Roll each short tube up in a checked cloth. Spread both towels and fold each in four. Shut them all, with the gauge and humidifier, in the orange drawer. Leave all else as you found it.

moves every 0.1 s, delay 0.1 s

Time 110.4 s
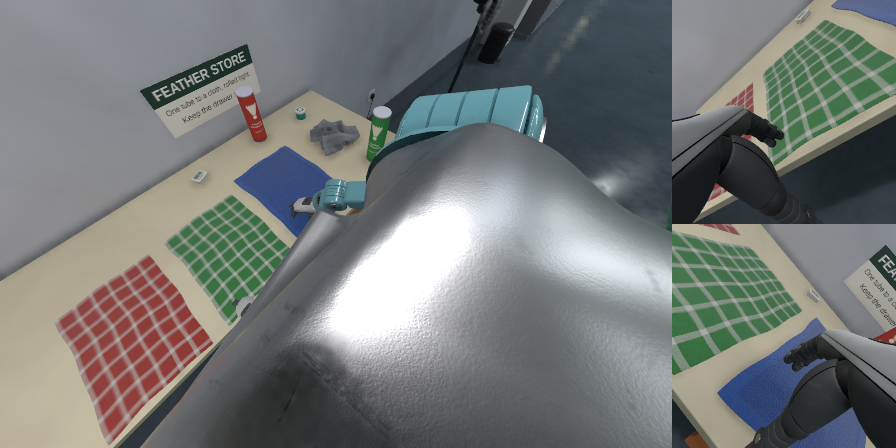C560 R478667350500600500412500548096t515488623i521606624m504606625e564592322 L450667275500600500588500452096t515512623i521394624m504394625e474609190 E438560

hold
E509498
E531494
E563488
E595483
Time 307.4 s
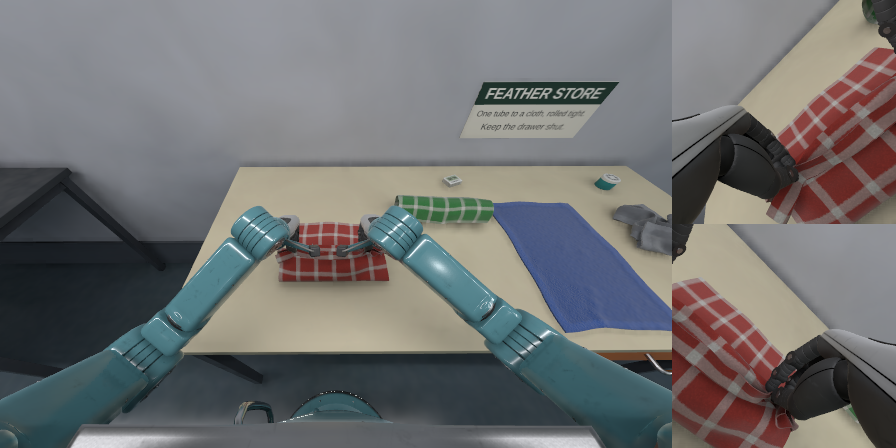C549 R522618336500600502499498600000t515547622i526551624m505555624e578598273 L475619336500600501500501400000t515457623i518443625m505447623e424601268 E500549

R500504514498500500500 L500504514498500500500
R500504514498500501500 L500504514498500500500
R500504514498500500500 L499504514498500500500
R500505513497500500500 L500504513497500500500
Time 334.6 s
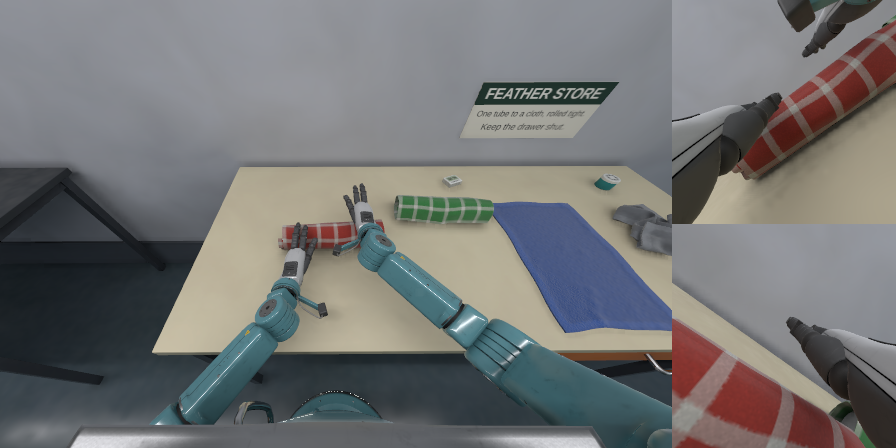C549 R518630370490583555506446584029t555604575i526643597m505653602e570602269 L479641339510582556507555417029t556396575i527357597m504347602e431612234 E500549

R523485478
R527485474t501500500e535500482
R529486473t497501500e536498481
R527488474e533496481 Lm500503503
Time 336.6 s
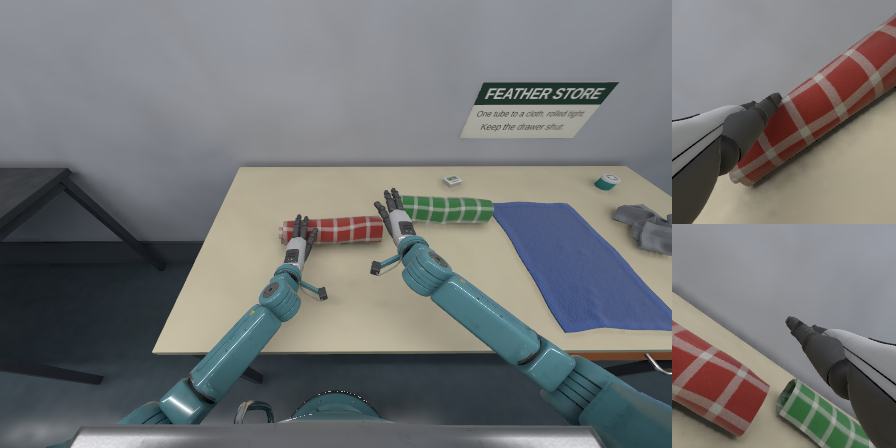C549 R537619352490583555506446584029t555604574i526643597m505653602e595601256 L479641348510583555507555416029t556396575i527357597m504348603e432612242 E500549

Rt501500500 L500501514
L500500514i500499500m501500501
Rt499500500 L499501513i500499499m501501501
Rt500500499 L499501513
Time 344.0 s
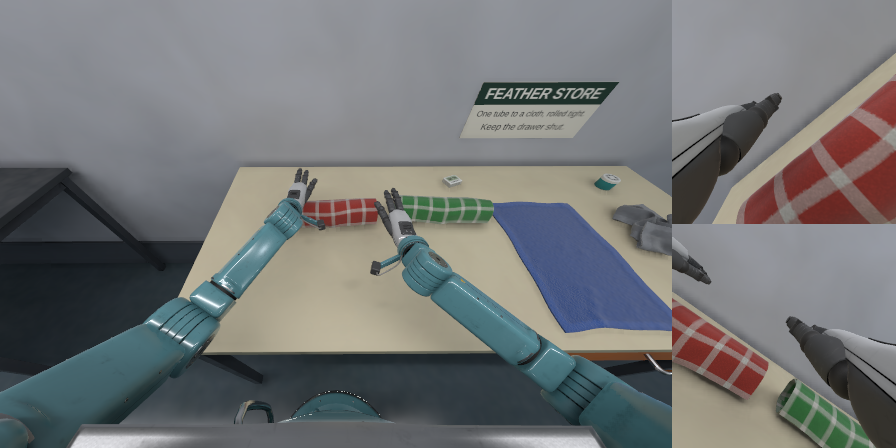C549 R537619352490583555506446584029t556604574i526643597m505653602e595601255 L476625385503587549502549413029t555396575i527356597m504347602e438598277 E500549

L497491492498500503500
L498495495
hold
L500500500
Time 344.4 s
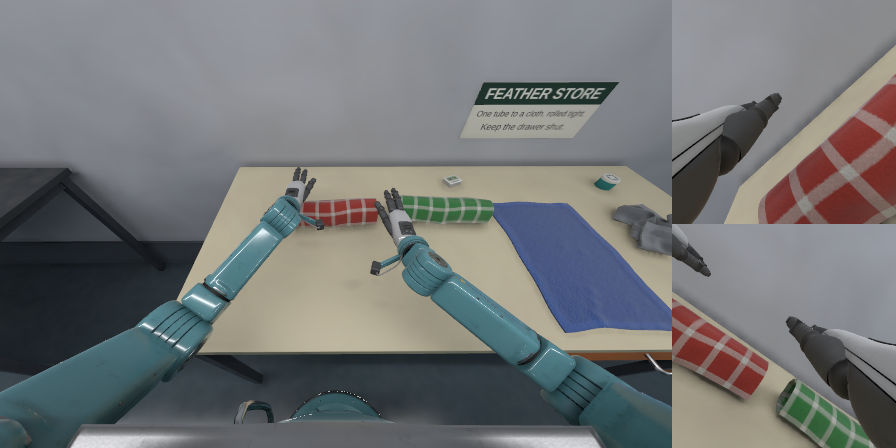C549 R537619352490583555506446584029t556604574i526643597m505653602e595601255 L474622381499588547500547412029t555396575i527356597m504347602e435598276 E500549

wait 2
R501498496497500499500 L496496492497500500500e490500499
R502495491493499497500 L492491481494500500500e480499497
R503493486490499494500 L488488471492500499500e475501492
R503491482488499493500 L486487464491500499500e476502489
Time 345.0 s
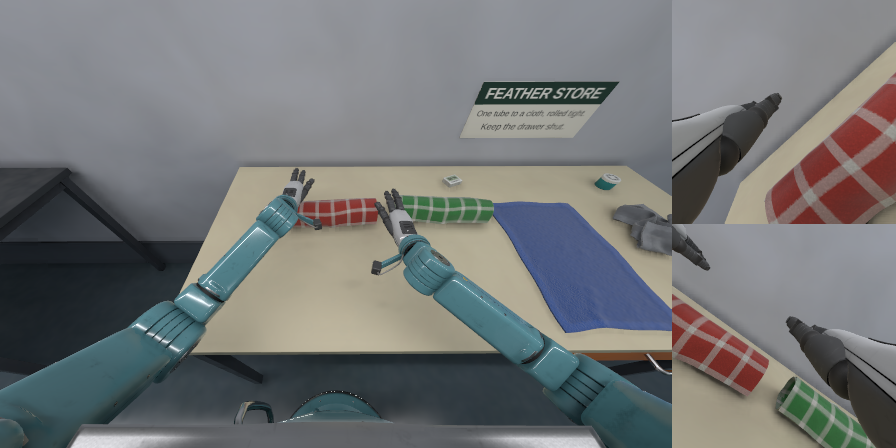C549 R538618350491586551505450586029t556604574i526643597m505653602e596600256 L473620377499590544500544410029t555396575i527356597m504347602e431598275 E500549

R503492481487499494500 L486487460490500500500
R503491482487499495500 L487488459489500500500
R503492482488499496500 L489490458490499500500
R503492483489500498500 L490491458491500500500
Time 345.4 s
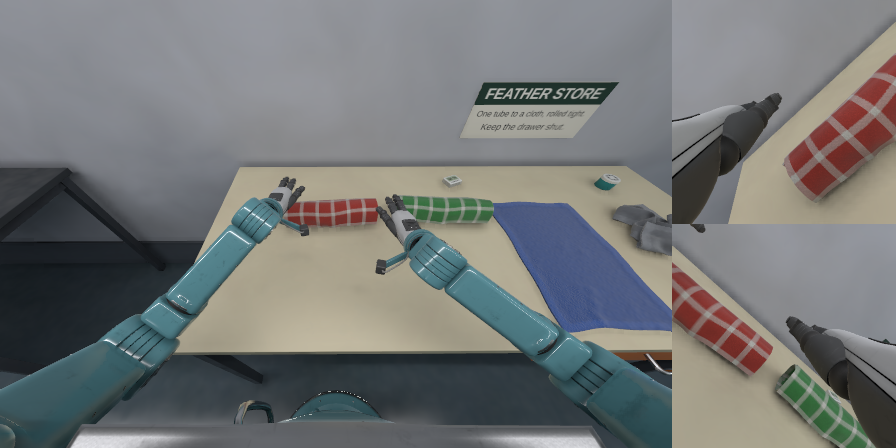C549 R539615342498594534500466594029t556604574i526643597m505653602e598597260 L467615361500595531501531405029t555396575i527356597m504347602e421599270 E500549

R503493484490500500500 L490491457491500500500
R502492485491500500500 L490492457491500500500
R502493487491500500500 L493494461491500500500e488501490
R502495489492500500500 L494496466492499501500e486497494
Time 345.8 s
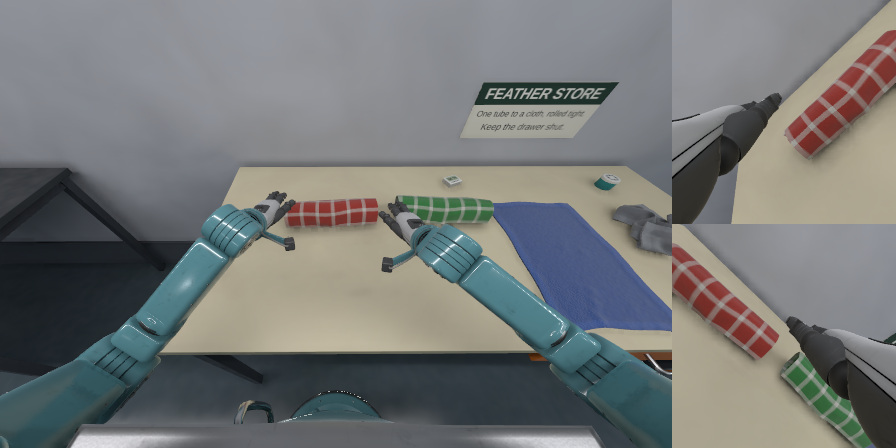C549 R541612334500598520499480598029t556604574i526643597m505653602e599596262 L463612342501598519500519402029t555396575i527356597m504347602e416601263 E500549

R501496492494500500500 L496498474494499501500e489497496
R500497494496500500500 L498499482496500500500e493499496
L499500490
hold
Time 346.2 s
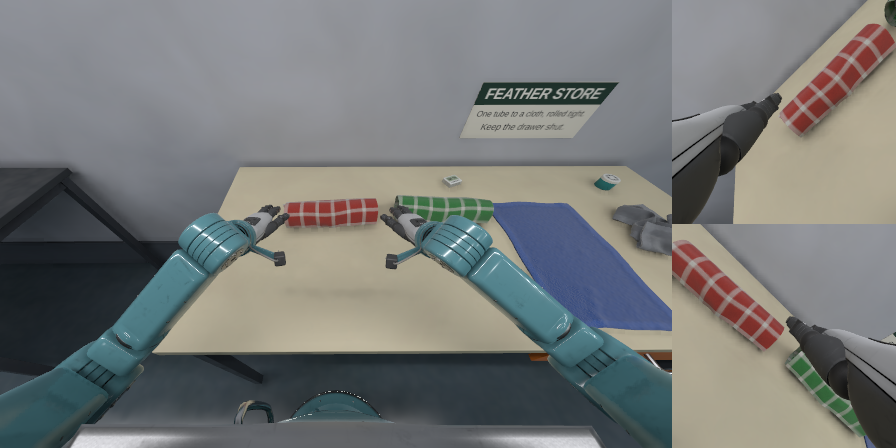C549 R541610330500599511499489599029t556604574i526643597m505653602e599595264 L461610330500599511501511401029t555396575i527356597m504347602e411600261 E500549

hold
hold
Lt503502501i500502502
Lt519519511i498510510m500506506
Lt521548530i496519518m500521516
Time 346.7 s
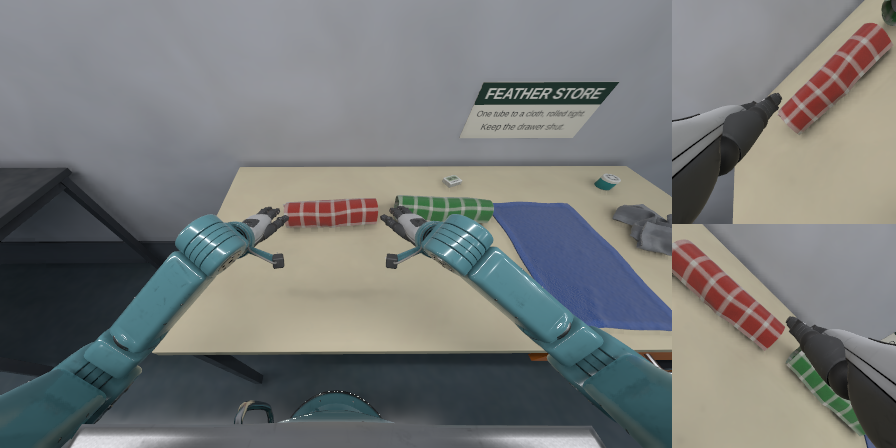C549 R541610330500599511499489599029t556604574i526643597m505653602e599595264 L461610329500599510501510401029t556396575i527357597m504347602e411600260 E500549

Lt500575543i496527520m500536520
Lt456589539i496526517m500535515
Lt446570520i498520510m500522507
Lt459540504m500512502
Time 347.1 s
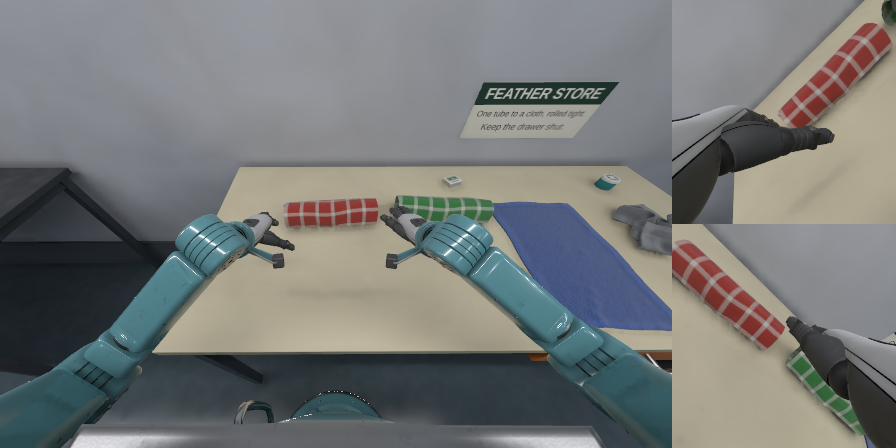C549 R541610330500599511499489599029t556604574i526643597m505653602e599595264 L461610329500599510501510401071t562469620i522386621m504382623e411600260 E500549

Lt482520497
Lt494509498
Lt493504499
Rt510492504i499496505m500498502
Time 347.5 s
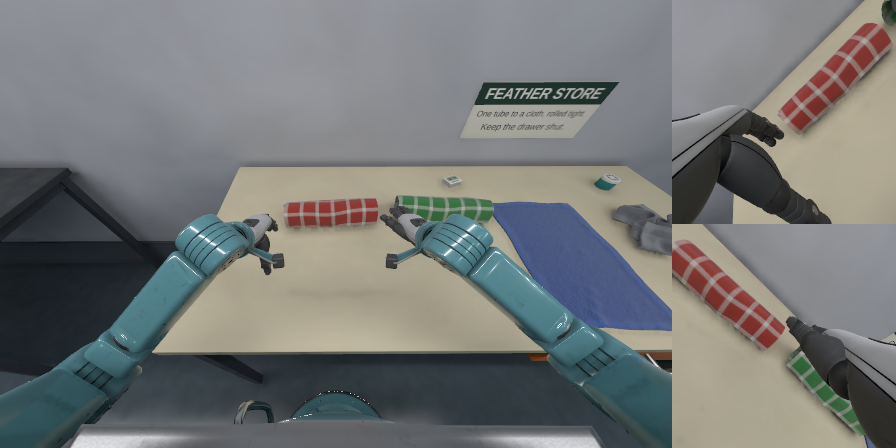C549 R541610330500599511499489599029t556604574i526643597m505653602e598595264 L461610329500599510501510401096t521512623i521394624m504393625e411600260 E500549

Rt522468520i498489511m500488511
Rt514438538i496474521m499472518
Rt480415545i496473520m499468518
Rt441414530m500469511
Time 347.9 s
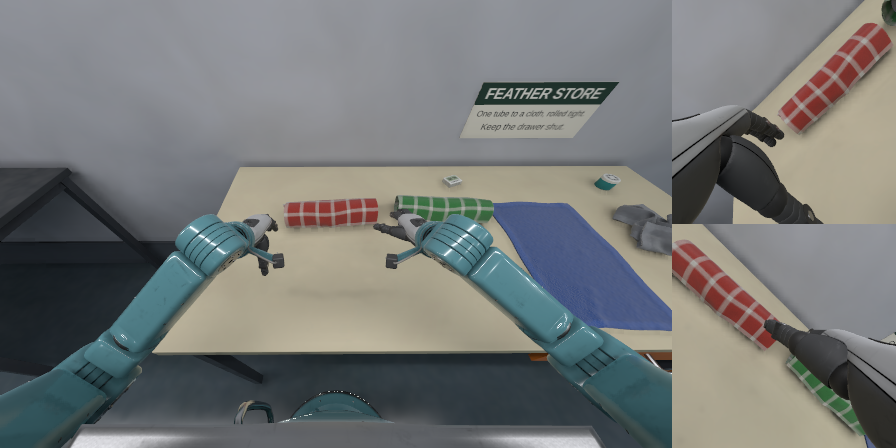C549 R541610330500599511499489599045t576575593i524631609m504640614e599595264 L461610329500599510501510401096t515512623i521394624m504393625e411600260 E500549

Rt449447513i499485507m500479505
Rt467471499
Rm500496501
Rt493494498
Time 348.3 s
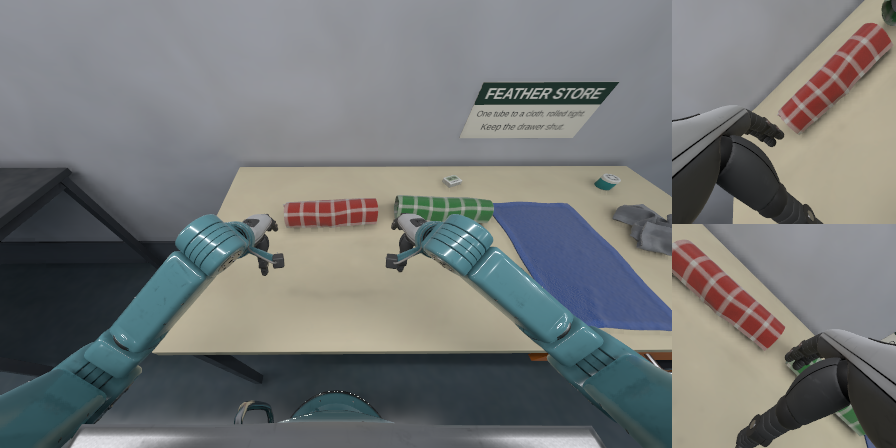C549 R541610330500599511499489599096t522494625i522607623m504607625e599595264 L461610329500599510501510401096t515512623i521394624m504393625e411600260 E500549

hold
hold
hold
B500497500
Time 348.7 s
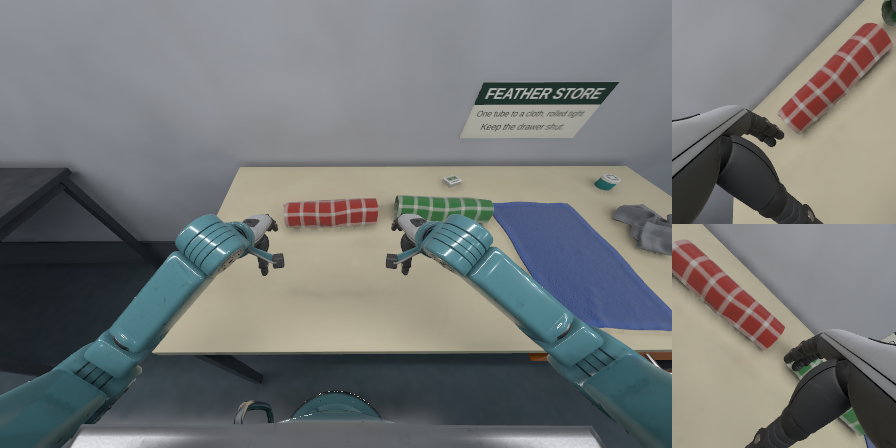C549 R541610330500599511499489599096t515488623i522606624m504606625e599595264 L461610329500599510501510401096t515512623i521394624m504393625e411600260 E500549

B500492500
B500487500
R502500500 L501499500 B501483500
R501500500 B501479500
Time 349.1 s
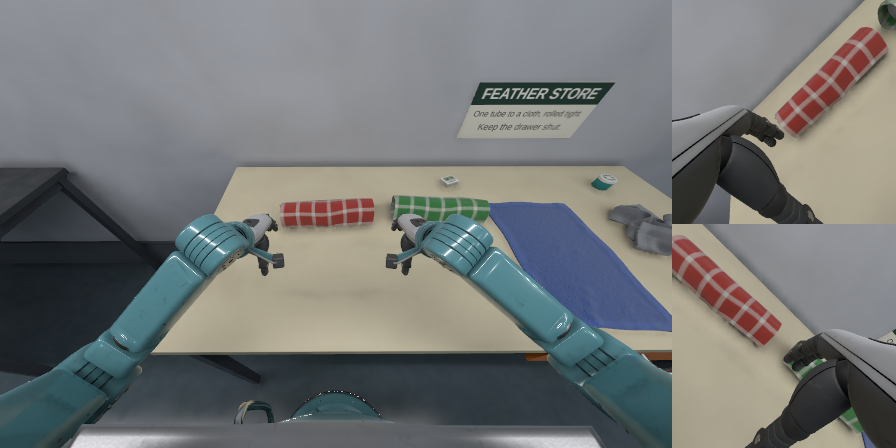C549 R541610330500599511499489599096t515488623i522606624m504606625e598595264 L461610329500599510501510401096t515512623i521394624m504393625e410600260 E500549

B501474500
B501470500
B501466500
B501461500
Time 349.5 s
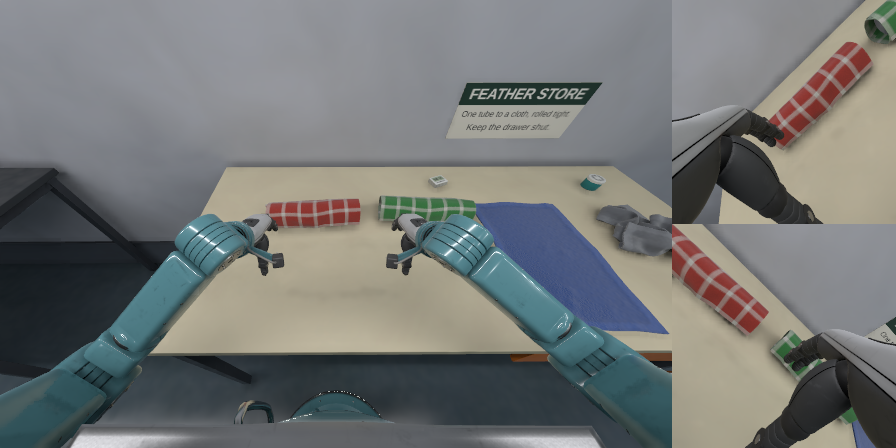C549 R541610330500599511499489599096t515488623i522606624m504606625e597595264 L461610329500599510501510401096t515512623i521394624m504393625e409600260 E500549

B501457501
B502454501
B502451500
B502448500
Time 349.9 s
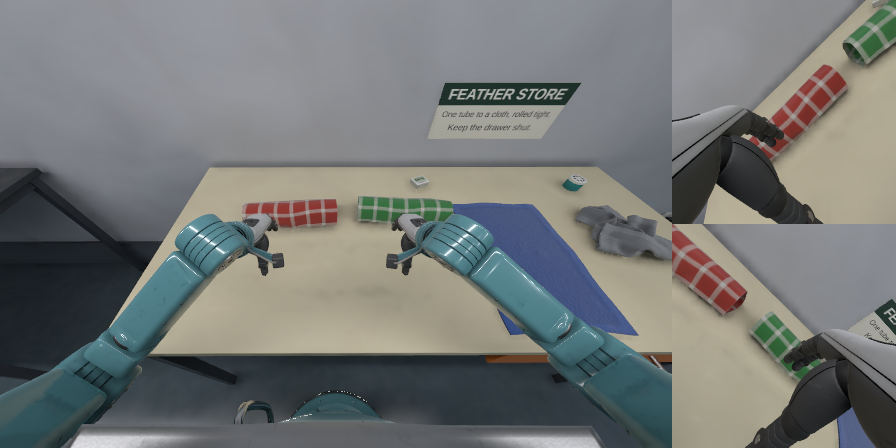C549 R541610330500599511499489599096t515488623i522606624m504606625e596595264 L461610329500599510501510401096t515512623i521394624m504393625e408600260 E500549

B502444500
B502441500
B501439500
B502436500
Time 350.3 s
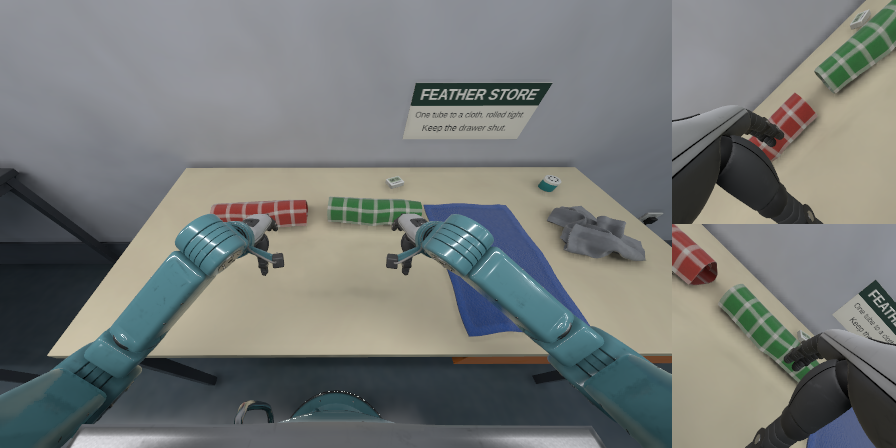C549 R541610330500599511499489599096t515488623i522606624m504606625e595595264 L461610329500599510501510401096t515512623i521394624m504393625e407600260 E500549

B502434501
B502432501
B502431500
B502430500
